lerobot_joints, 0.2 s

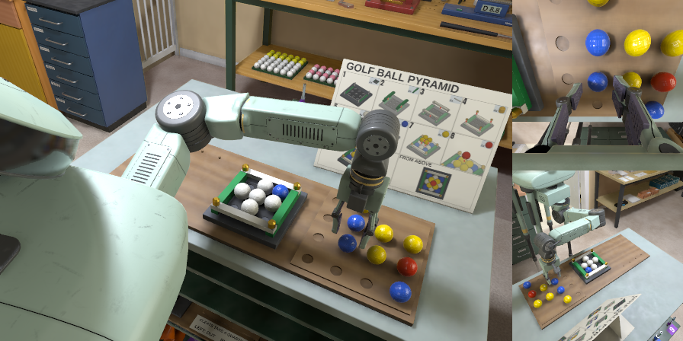R joints 0 109 82 95 70 95 -83, 551 -393 74, 0 0 -100, -25 -97 0, 51. Torso joints 592. Base. Camera -50 -296 703, 75 14 -64, 22 -98 4
{"j1.pos": -0.1, "j2.pos": 109.2, "j3.pos": 82.3, "j4.pos": 95.2, "j5.pos": 69.9, "j6.pos": 95.4, "j7.pos": -82.8, "grip.pos": 42, "t1.pos": 592.3, "forward.pos": 0.0, "left.pos": 0.0, "turn_left.pos": 0.0}

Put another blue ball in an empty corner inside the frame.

{"j1.pos": -0.2, "j2.pos": 108.1, "j3.pos": 83.6, "j4.pos": 96.3, "j5.pos": 71.2, "j6.pos": 94.0, "j7.pos": -83.2, "grip.pos": 42, "t1.pos": 592.4, "forward.pos": 0.0, "left.pos": 0.0, "turn_left.pos": 0.0}
